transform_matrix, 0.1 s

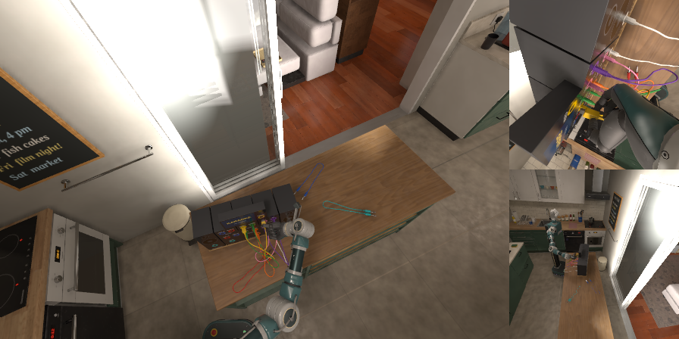R 586 -356 1138, 13 99 -4, 13 -5 -99, 2, tips 17 34 106, 18 56 109, 6 45 63, -10 43 56, -22 42 50. Base. Camera 236 -470 2213, 53 11 -84, -2 -99 -14
matrix: 0.983 0.129 0.128 0.586 -0.122 -0.054 0.991 -0.356 0.135 -0.990 -0.038 1.138; gripper: 0.002; thumb: 0.017 0.034 0.106; index: 0.018 0.056 0.109; middle: 0.006 0.045 0.063; ring: -0.010 0.043 0.056; little: -0.022 0.042 0.050
base: 0.000 0.000 0.000

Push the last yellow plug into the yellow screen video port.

matrix: 0.982 0.128 0.136 0.586 -0.130 -0.053 0.990 -0.356 0.134 -0.990 -0.035 1.138; gripper: 0.000; thumb: 0.018 0.039 0.104; index: 0.019 0.049 0.105; ring: -0.010 0.043 0.055; little: -0.021 0.042 0.051
